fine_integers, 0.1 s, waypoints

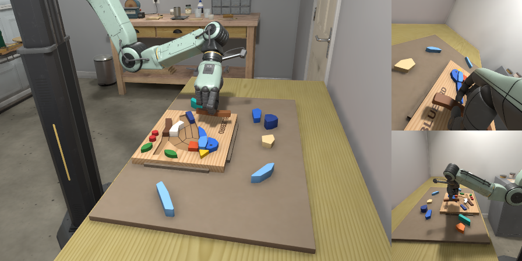R 498 -343 82, -1 -3 -100, -36 -93 4, 6, tips 22 37 129, 24 71 131, 8 54 76, -13 51 68. Base. Camera 390 -1269 509, 5 88 -47, 100 -7 -4
49838,-34325,8173,30540,-5713,-129,578,2205,3744,12874,2448,7076,13099,797,5388,7619,-1347,5137,6778,0,0,0

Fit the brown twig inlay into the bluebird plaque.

48991,-34902,8136,30731,-4465,-104,0,2346,4345,12639,2536,6514,12858,800,5316,7679,-1342,5059,6820,9,0,-5
